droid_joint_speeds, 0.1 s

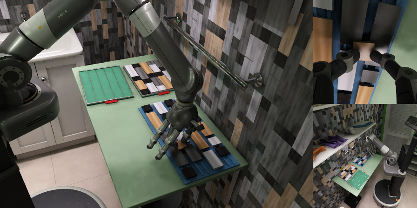R joints 15 50 -38 101 30 51 105, 458 -385 52, 0 0 -100, -97 24 0, 17, tips 0 -21 176, 30 115 165, 0 19 178, -30 115 165. Torso joints 824. Base. Camera -162 -827 818, 58 53 -62, 70 -72 3

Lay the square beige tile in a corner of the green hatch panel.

[-0.04, -0.06, -0.04, 0.02, -0.05, 0.04, 0.02, 0.99, 0.000, 0.000, 0.000, 0.000, -0.032, 0.014, 0.000, 0.000, 0.000, 0.000, -0.032, 0.014, 0.000, 0.000, 0.000, 0.00]
